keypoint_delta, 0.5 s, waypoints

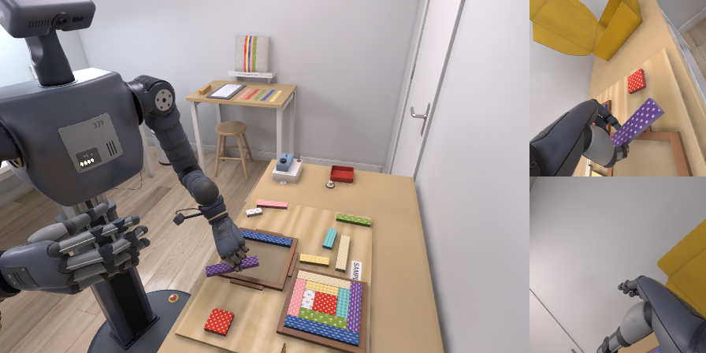R -215 268 330, 65 -5 76, 72 -26 -64, 96, tips 15 -12 123, 21 106 124, 4 106 125, -13 107 122, -28 104 102. L -93 671 608, 37 92 9, -23 0 97, 14, tips 15 -25 124, 16 -64 125, 7 -44 64, -10 -41 57, -21 -41 52. Base. Camera 751, -1 53 85, 100 3 0

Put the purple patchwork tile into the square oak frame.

R500500500 L504500521479498521486499555t502488497i502512497m500499499r500498498l500500500 B500500500
